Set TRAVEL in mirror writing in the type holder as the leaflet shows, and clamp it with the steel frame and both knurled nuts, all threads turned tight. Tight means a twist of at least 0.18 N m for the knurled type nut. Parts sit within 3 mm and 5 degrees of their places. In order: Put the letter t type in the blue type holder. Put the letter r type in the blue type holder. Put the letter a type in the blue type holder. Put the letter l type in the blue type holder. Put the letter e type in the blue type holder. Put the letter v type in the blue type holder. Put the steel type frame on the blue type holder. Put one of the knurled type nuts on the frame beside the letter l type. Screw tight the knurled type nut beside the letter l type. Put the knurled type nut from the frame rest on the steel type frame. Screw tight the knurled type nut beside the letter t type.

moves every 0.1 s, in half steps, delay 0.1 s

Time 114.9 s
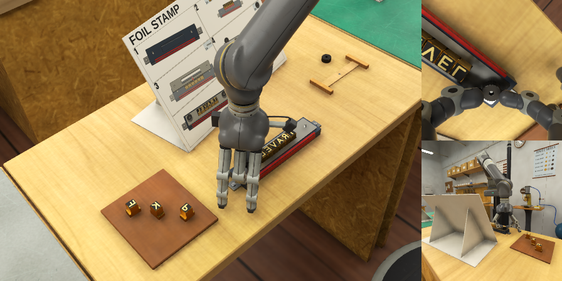C546 R506716435499600500481500402018t500478657i530595676m500519659r470595676e576583463

R503506500499456498500t500496500m500503500
R501506502500426500500m500504500
R501502502500414500500
R501500502500412500500
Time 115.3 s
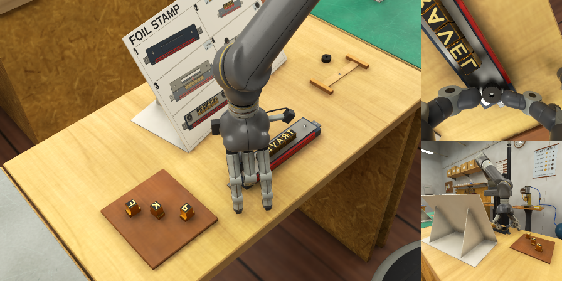C546 R507717435500600500528500404026t500474657i530596676m500523659r470595676e577587468

R500500500500412500500
R500500500500414500500i500505497r500506497
R500500500498414501500i500509495r500510495e509532535
R502500499498414501500i500514492r500515492
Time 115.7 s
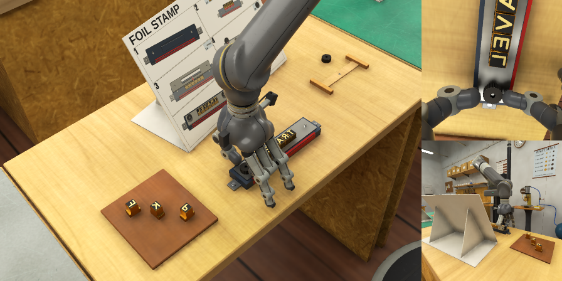C546 R507717435500600500582500443027t500474657i530600674m500524659r470599674e578593475

R501500502501414502500
R500500500501420502500i500509495r500509494
R500502497500452500500i500508495r500508495
R500500500500484500500r500506496
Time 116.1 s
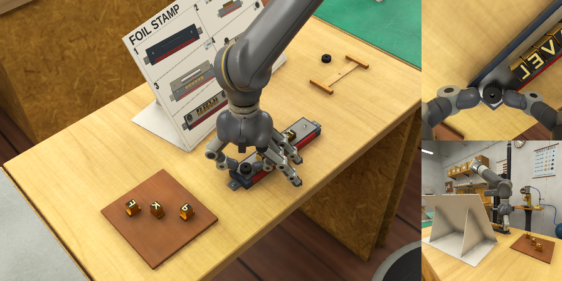C546 R507717435500600500600500495027t500473657i530614666m500524659r470613666e579598479

hold
Ri500501499
Rt500504501i500509492m500497501r500509492
R500500500500502500500t500505501m500496501
R500500500500506500500i500507494m500501500r500507494
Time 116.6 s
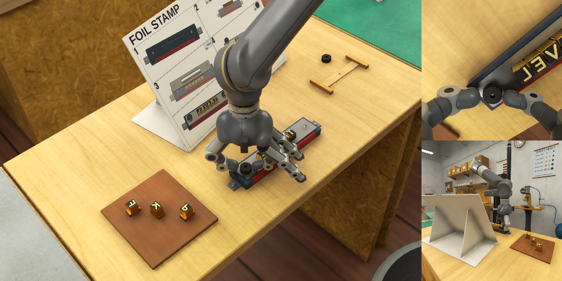C546 R507717435500600500600500496025t500475658i530620661m500523660r470620661e579598479

R500500500500514500500t500504500m500501500
R498500501500526500500t500501498i500499500m500494497e500500500
R501500502500548500500t500505496i500495505m500485494r500495505
R501500502500568500500t500509494i500493506m500479489r500493506
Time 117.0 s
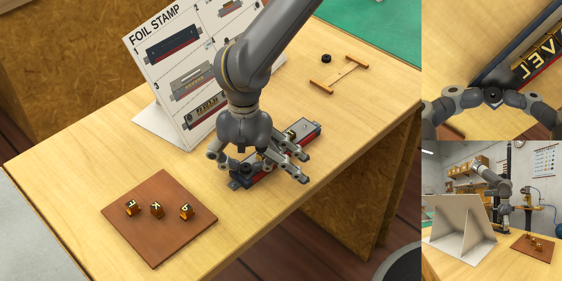C546 R507717435500600500598500479021t500478658i530623658m500522660r470624657e579596478

R500500500500576500500t500510494i500492506m500480489r500493506
R499500498500576500500t500511495i500492506m500480490r500492506
R498502501500576500500i500492506r500492506
R500504503500578500500i500492505r500492506
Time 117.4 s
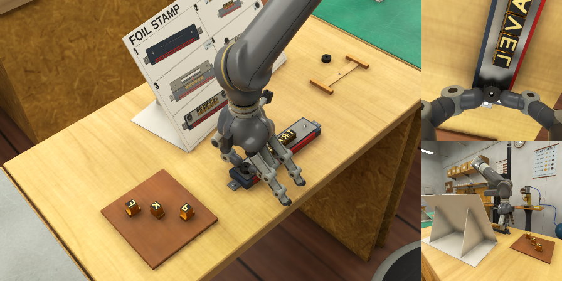C546 R507717435500600500571500430018t500478657i530614665m500520659r470616664e578590472

R500506503499578498500i500492505r500492505
R500506503499578498500t500511494i500492505r500492505
R503506503500578500500i500492505r500493504e495484475
R504506502500572500500i500492505r500492504
